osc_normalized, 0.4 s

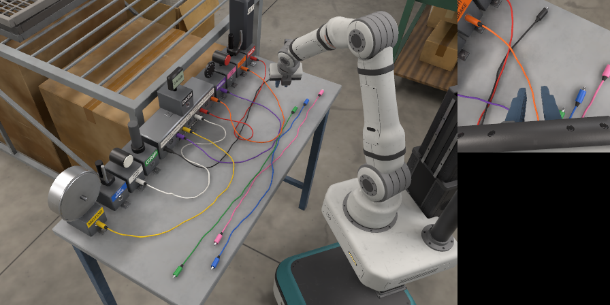R 133 -550 929, -11 -41 -90, -96 26 0, 22. Base. Camera 711 588 1956, -21 -63 -75, -95 31 0

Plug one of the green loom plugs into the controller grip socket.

[-0.073, 0.313, -0.060, -0.003, 0.000, -0.429, 0.59, 0.000, 0.000, 0.000]
